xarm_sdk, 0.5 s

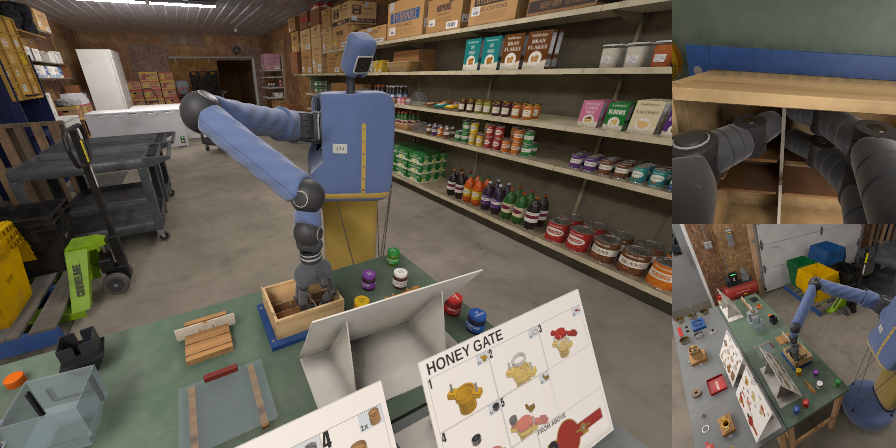R 804 -121 846, -2 5 -100, 44 -90 -5, 1, tips 0 -13 176, 15 10 178, -15 11 178. Base. Camera 1524 -39 1485, -90 -3 -44, -2 100 -2
arm.set_servo_cartesian([803.9, -121.2, 845.8, -177.0, -0.3, 25.9])
arm.set_gripper_position(4)
arm.move_thumb(0.0, -12.6, 176.4)
arm.move_index(15.2, 10.4, 177.8)
arm.move_middle(-15.2, 10.8, 177.6)
base.move(0.0, 0.0, 0.0)

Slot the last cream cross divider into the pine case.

arm.set_servo_cartesian([803.7, -121.0, 885.6, -176.3, -0.3, 23.2])
arm.set_gripper_position(33)
arm.move_thumb(0.0, -14.3, 175.9)
arm.move_index(15.2, 14.1, 177.7)
arm.move_middle(-15.2, 13.0, 177.6)
